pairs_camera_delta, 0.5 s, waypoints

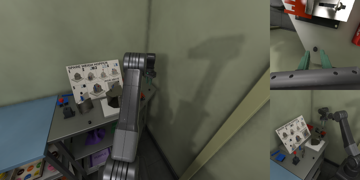R 121 -63 933, 0 80 59, -66 -45 61, 28. Base. Camera 601, 0 -81 -59

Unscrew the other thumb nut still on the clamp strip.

position x=-48 y=+18 z=-35 rotation rx=-0.1 ry=+39.1 rz=+29.0
